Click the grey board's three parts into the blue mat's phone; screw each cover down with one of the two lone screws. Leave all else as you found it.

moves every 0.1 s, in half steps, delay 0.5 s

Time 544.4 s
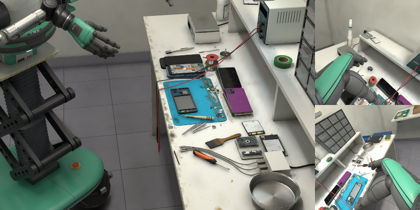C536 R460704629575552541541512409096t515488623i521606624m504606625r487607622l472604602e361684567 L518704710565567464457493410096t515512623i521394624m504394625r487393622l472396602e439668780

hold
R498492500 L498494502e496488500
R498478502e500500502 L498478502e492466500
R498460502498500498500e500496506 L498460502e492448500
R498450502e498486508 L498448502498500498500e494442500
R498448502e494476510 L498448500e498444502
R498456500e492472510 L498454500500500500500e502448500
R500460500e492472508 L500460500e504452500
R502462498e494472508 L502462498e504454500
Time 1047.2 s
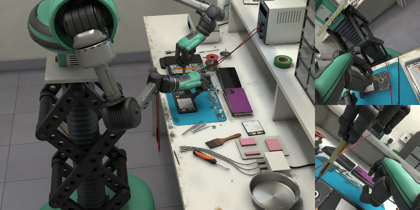C536 R541771649558579520575438526016t517525606i517568607m506544574r490541566l479539560e473726552 L525751668496600495593506535004t516462624i524443625m506442625r490457556l478458551e485692721

L500504498498578498500
L500504496498582500500
L500502496500578500500
L498502498500564498500
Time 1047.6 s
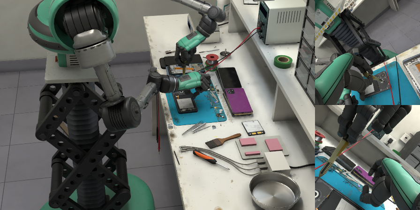C536 R541771649558579520575438526016t517525606i517568607m506544574r490541566l479539560e473726552 L525751668496600495598505517004t516462624i524443625m506442625r490457556l478458551e487692719

L498502498500544498500
L500502500500522500500
L500502500
hold
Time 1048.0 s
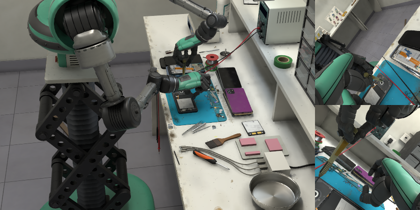C536 R541771649558579520575438526016t517525606i517568607m506544574r490541566l479539560e473726552 L525751668494600496592504461004t516462624i524443625m506442624r490457556l478458551e493690713

hold
Le506488500
hold
hold
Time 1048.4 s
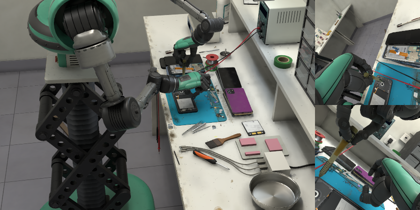C536 R541771649558579520575438526016t517525606i517568607m506544574r490541566l479539560e473726552 L525751668494600497582503443004t516462624i524443625m506442624r490457556l478458551e494687712

hold
hold
hold
hold
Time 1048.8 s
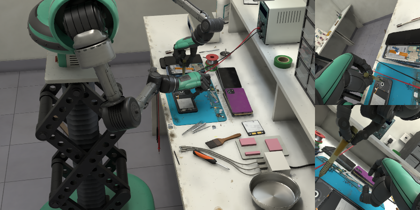C536 R541771649558579520575438526016t517525606i517568607m506544574r490541566l479539560e473726552 L525751667494600498582503443004t516462624i524443625m506442624r490457556l478458551e495686712

hold
hold
hold
hold
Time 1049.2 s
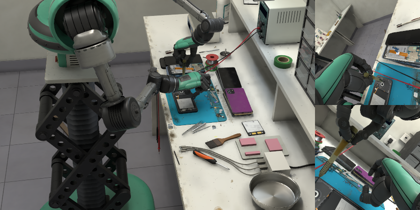C536 R541771649558579520575438526016t517525606i517568607m506544574r490541566l479539560e473726552 L525751668494600498582504443004t516462624i524443625m506442624r490457556l478458551e495686712

hold
hold
L500500500
L500498500
L500496500e504488502
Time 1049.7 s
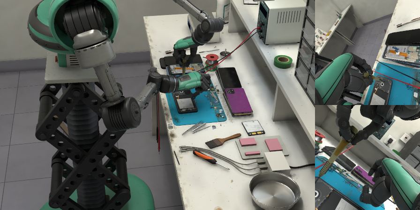C536 R541771649558579520575438526016t517525606i517568607m506544574r490541566l479539560e473726552 L525751668494600498582504443004t516462624i524443625m506442624r490457556l478458551e495686712

L500494500e506482502
L500492500e506484502
hold
hold
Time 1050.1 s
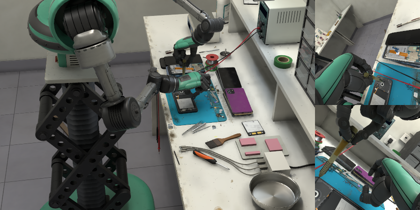C536 R541771649558579520575438526016t517525606i517568607m506544574r490541566l479539560e473726552 L525751668494600498582503443004t516462624i524443625m506442625r490457556l478458551e495686712

hold
L500498502500480500500e502488504
L498498502500456500500e503474512
L498498504500432500500e495478522
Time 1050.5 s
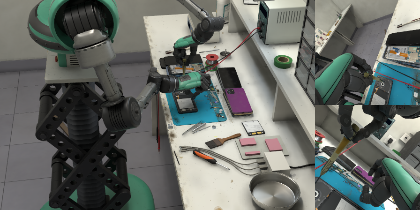C536 R541771649558579520575438526016t517525606i517568607m506544574r490541566l479539560e473726552 L525750667494600497582503443004t516462624i524443625m506442625r490457556l478458551e496683712

L498498504500414500500
L498496504500406500500
L496500504500406502500e460506550
L496500504500406502500
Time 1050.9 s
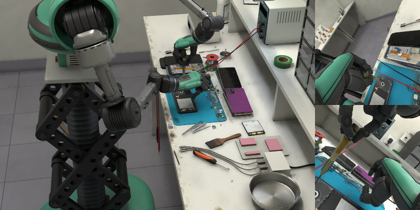C536 R541771649558579520575438526016t517525606i517568607m506544574r490541566l479539560e473726552 L525750668495600497590503456004t516462624i524443625m506442625r490457556l478458551e496680714

L496500502500406500500
L494500502500406498500
L494500502500408498500
L494502500498408498500
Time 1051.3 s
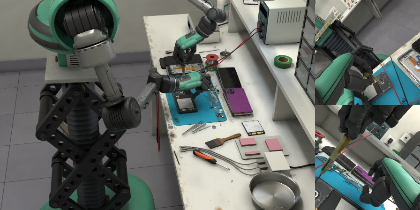C536 R541771649558579520575438526016t517525606i517568607m506544574r490541566l479539560e473726552 L524750668497600495598504521004t516462624i524443625m506442625r490457556l478458551e490680722

L494502498498410498500
L494500498500424498500
L496500498500442498500
L498500498498468498500
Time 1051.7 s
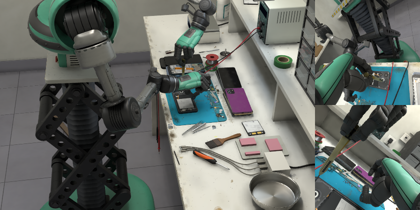C536 R541771649558579520575438526016t517525606i517568607m506544574r490541566l479539560e473726552 L524750669500600495561503579004t516462624i524443625m506442625r490457556l478458551e477681734

L498500498498490500500
hold
hold
L500500500
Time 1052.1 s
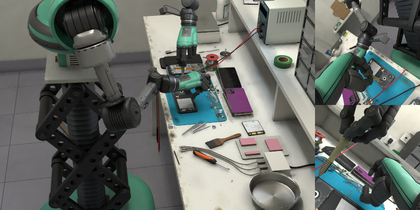C536 R541771649558579520575438526016t517525606i517568607m506544574r490541566l479539560e473726552 L523750668503600497509503600004t516462624i524443625m506442625r490457556l478458551e464679742

hold
hold
L500502500
hold
hold
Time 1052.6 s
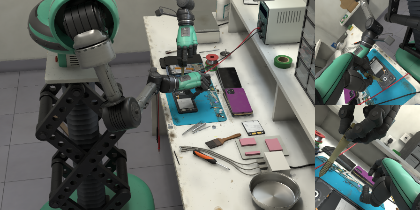C536 R541771649558579520575438526016t517525606i517568607m506544574r490541566l479539560e473726552 L523750668503600496505504600004t516462624i524443625m506442625r490457556l478458551e463679743

hold
L502500502
L504500504
L502502502
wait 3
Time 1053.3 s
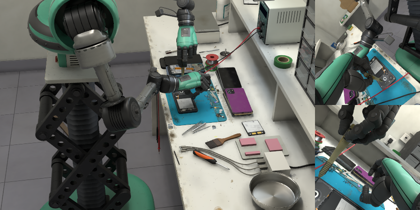C536 R541771649558579520575438526016t517525606i517568607m506544574r490541566l479539560e473726552 L523751668503600496505504600004t516462624i524443625m506442625r490457556l478458551e463679743

hold
L500500500
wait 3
L500502500
hold
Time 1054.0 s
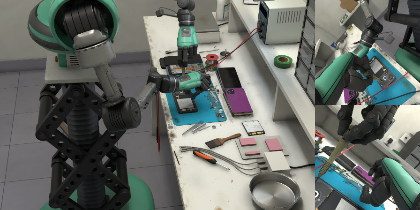C536 R541771649558579520575438526016t517525606i517568607m506544574r490541566l479539560e473726552 L523751668503600496505504600004t516462624i524443625m506442625r490457556l478458551e463679743

hold
hold
hold
hold
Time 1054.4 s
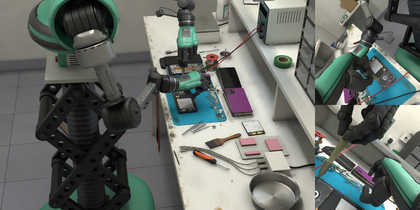C536 R541771649558579520575438526016t517525606i517568607m506544574r490541566l479539560e473726552 L523751669503600496505504600004t516462624i524443625m506442625r490457556l478458551e463679743

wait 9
L500502502500514500500
L500504502500538500500
L504504500500566498500
L504504498500590498500
L504504498500602500500
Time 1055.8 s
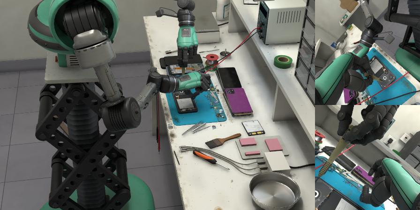C536 R541771649558579520575438526016t517525606i517568607m506544574r490541566l479539560e473726552 L523751669503600496505504600004t516462624i524443625m506442625r490457556l478458551e463679743

L504504498502606500500
L504502498502596500500
L504502498502578500500
L502502498502548500500
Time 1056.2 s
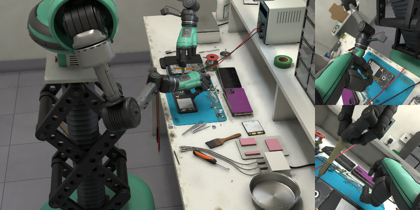C536 R541771649558579520574438526016t517525606i517568607m506544574r490541566l479539560e473726552 L523751669503600495539504592004t516461624i524443625m506442624r490457556l478458551e472682737

L500502500500520500500
L500502500500506500500
hold
hold
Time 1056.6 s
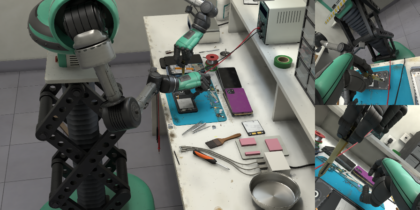C536 R541771649558579520575438526016t517525606i517568607m506544574r490541566l479539560e473726552 L524751668500600493590503544004t516461624i524443625m506442624r490457556l478458551e485684726

hold
hold
hold
hold
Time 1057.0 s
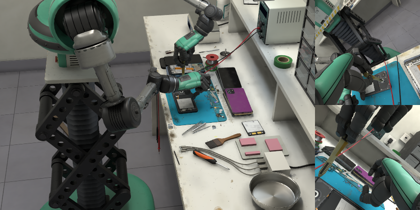C536 R541771649558579520575438526016t517525606i517568607m506544574r490541566l479539560e473726552 L524751668499600494595503530004t516461624i524443625m506442624r490457556l478458551e487684724

hold
hold
hold
hold
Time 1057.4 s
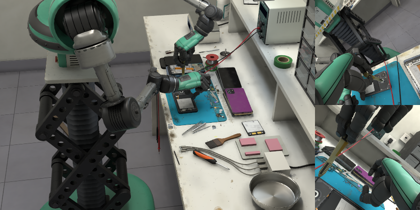C536 R541771649558579520575438526016t517525606i517568607m506544574r490541566l479539560e473726552 L524751668499600494595503530004t516461624i524443625m506442624r490457556l478458551e487684724

hold
hold
hold
hold
